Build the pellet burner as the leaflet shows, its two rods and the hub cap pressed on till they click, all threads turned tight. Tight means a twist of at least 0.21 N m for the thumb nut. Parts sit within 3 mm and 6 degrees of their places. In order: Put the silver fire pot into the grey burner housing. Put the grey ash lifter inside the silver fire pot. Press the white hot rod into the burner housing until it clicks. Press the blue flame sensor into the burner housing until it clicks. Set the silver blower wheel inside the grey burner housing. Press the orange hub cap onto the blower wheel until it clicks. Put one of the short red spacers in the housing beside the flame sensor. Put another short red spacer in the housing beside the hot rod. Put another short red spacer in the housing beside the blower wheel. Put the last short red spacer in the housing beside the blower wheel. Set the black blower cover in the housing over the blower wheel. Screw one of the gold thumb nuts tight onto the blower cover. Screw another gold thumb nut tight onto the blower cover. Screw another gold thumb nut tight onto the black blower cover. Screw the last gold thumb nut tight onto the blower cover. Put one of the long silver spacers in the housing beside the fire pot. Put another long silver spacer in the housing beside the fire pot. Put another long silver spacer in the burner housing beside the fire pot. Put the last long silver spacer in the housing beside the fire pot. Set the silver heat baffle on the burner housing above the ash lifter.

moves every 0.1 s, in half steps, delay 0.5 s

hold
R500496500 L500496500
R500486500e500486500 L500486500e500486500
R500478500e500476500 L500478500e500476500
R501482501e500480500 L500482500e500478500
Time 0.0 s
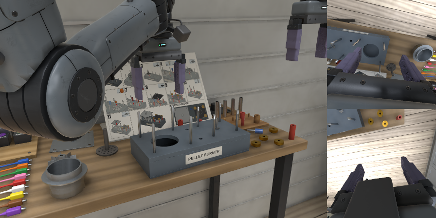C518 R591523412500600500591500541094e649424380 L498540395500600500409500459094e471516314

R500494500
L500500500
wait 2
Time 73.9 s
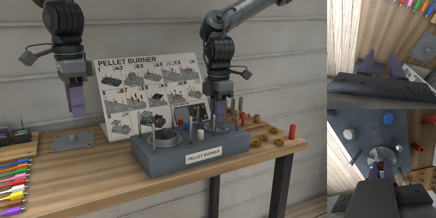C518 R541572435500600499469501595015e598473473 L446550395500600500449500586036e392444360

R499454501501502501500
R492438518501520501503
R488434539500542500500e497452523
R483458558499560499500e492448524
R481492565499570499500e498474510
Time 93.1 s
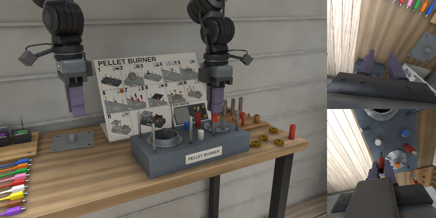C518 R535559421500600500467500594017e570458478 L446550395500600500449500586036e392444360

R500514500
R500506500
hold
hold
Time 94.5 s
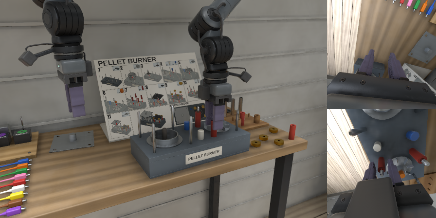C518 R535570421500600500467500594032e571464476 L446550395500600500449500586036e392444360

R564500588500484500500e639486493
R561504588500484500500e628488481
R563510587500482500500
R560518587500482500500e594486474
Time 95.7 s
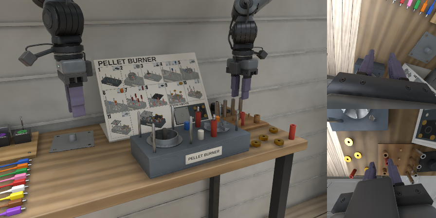C518 R565562464500600500442500582032e626448474 L446550395500600500449500586036e392444360

hold
R500518500
R501538501
R500548500
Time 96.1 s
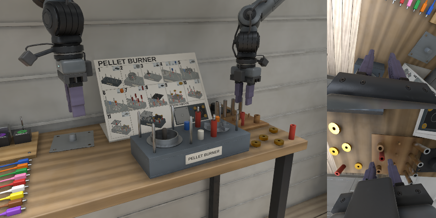C518 R571570472500600500437500578032e627450473 L446550395500600500449500586036e392444360

R500550500
R500542500
R500530500e499522493
R500514500e503516492
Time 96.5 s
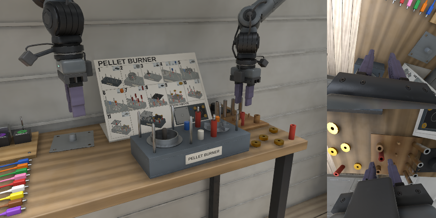C518 R572572473500600501437500578032e626451473 L446550396500600500449500586036e392444360

hold
R500500500
R500500500499500501477
hold
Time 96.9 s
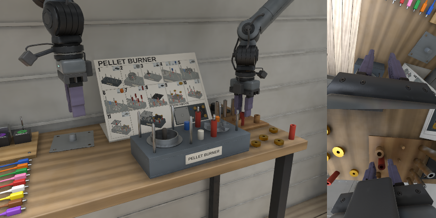C518 R572582473500600500437500578032e622457473 L446550395500600500449500586036e392444360

R501500501
hold
hold
hold
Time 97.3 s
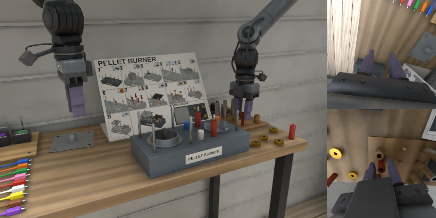C518 R572584473500600501437500578032e623459472 L446550396500600500449500586036e392443360

hold
hold
hold
hold
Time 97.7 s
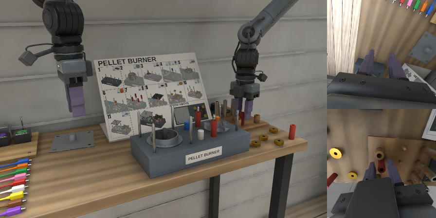C518 R572584473500600500437500578025e623459472 L446550395500600500449500586036e392443360

R500478500
R499454499
R500436500
R497426497500502500500
R481420485500506500500
R464420471499512499500e490470512
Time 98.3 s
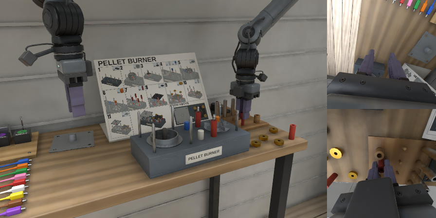C518 R572584473500600500437500578017e623459472 L446550395500600500449500586036e392443360

R450426456499516499500e473476520
R443432449500518500500
R438434446500518500500
R438436446499520499500
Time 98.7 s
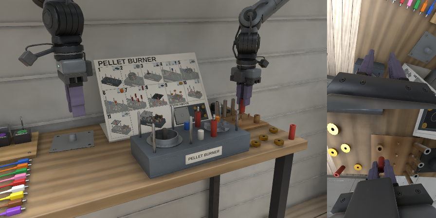C518 R571569472499600500438499579017e629452471 L446550396500600500449500586036e392443360

R437444444499520499500
R438460446500520500500e414486529
R459500465500514500500e430498516
R483540485e467522503
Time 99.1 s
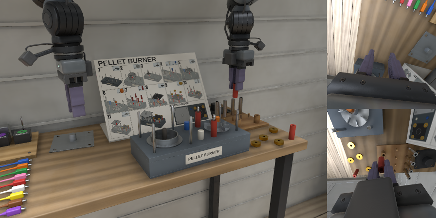C518 R560552462499600500448499586017e625447475 L446550395500600500449500586036e392444360

R497554494e493534496
R501544499e497526494
R500524503
hold
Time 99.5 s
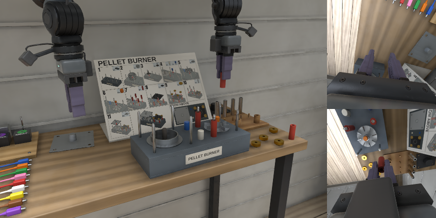C518 R546542451500600501461499592017e609445481 L446550395500600500449500586036e392444360

R500500500
hold
R500502500
R501506501
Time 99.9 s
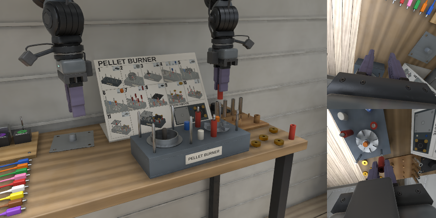C518 R546551450500600500462500592017e604450481 L446550395500600500449500586036e392444360

R503508500
R503510500
R501512501
R500510500
R499510499
R500512500
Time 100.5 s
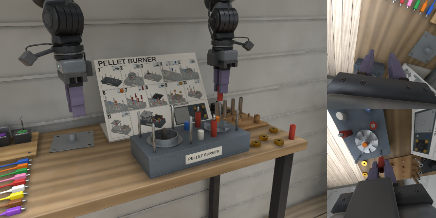C518 R546553450500600500462500592017e604451481 L446550395500600500449500586036e392444360

R500512500
R500510500
R500510500
R500510500
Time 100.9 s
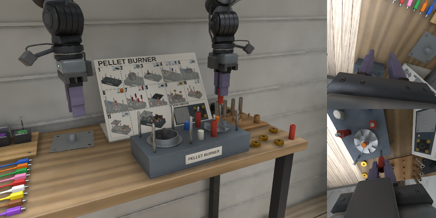C518 R546555450500600500462500592017e604452480 L446550395500600500449500586036e392444360

R500508500
hold
hold
R500500500
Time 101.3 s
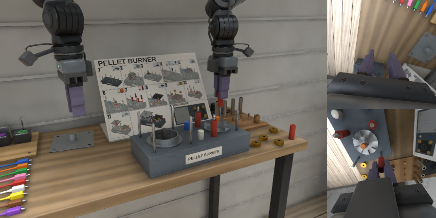C518 R546558450500600500462500592017e604454480 L446550395500600500449500586036e392444360

hold
R500510500
R500528500
R500542500
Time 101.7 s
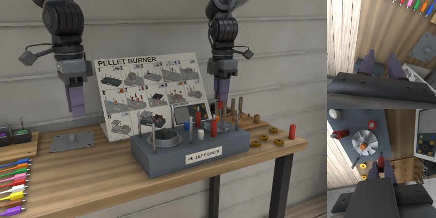C518 R546559450500600500462500592017e604455480 L446550395500600500449500586036e392444360

R500546500
R500540500
R500530500
R500516500500502500515
R500506500
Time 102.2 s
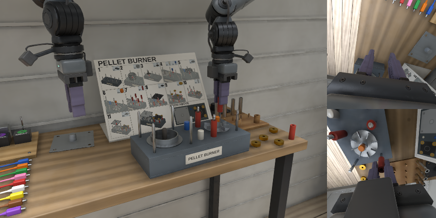C518 R546562450500600500462500592017e604457479 L446550396500600500449500586036e392444360

hold
hold
hold
hold
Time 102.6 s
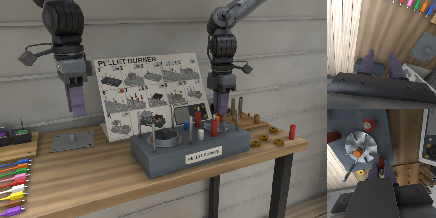C518 R546571450500600500462500593017e603462478 L446550395500600500449500586036e392444360

hold
hold
R500478500e500484506
R503452500e507468510
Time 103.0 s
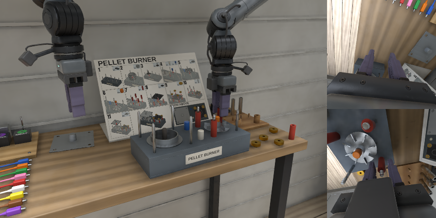C518 R546572450500600500463500593032e603462477 L446550395500600500449500586036e392444360

R513436502e520460509
R528436498e538460505
R561462495e567470492
R591494491500502500500e596480476
R604512490
R605518492
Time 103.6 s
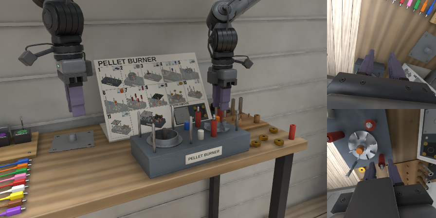C518 R546565450500600500463500593032e603459479 L446550396500600500449500586036e392444360

R602520492500502500500
R602520492e608490425
R604520490500502500500e603484417
R602520492500502500500e587474421
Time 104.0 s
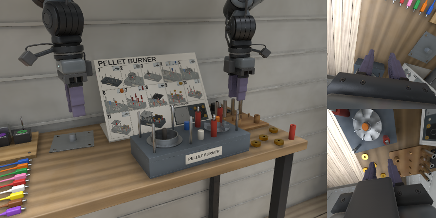C518 R562559448500600500463500593032e617452477 L446550396500600500449500586036e392443360

R598524493500502500500e576476420
R588526494
R558532495
R523536501
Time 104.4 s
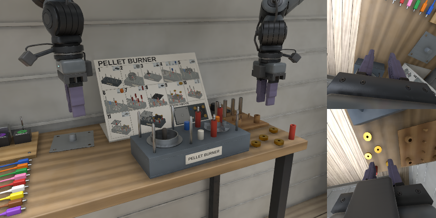C518 R584563447500600500464500593032e642450463 L446550395500600500449500586036e392444360

R501526501
hold
hold
hold
